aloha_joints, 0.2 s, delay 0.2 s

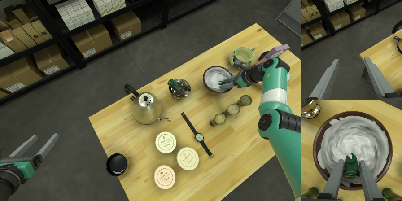R joints 47 46 41 -158 81 -76, 406 -504 65, 34 18 -93, 46 -89 0, 33. L joints 23 22 118 -150 102 -28, 457 263 239, 66 -25 -71, -36 -93 0, 58. Torso joints 365. Base. Head -26 69. Camera 250 -24 736, 33 -16 -93, -44 -90 0
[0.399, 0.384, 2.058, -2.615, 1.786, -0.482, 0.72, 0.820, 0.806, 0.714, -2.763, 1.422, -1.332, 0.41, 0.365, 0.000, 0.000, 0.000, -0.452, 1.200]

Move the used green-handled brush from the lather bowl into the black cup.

[0.399, 0.384, 2.058, -2.615, 1.786, -0.482, 0.72, 0.825, 0.756, 1.060, -2.749, 1.684, -1.195, 0.21, 0.365, 0.000, 0.000, 0.000, -0.450, 1.200]
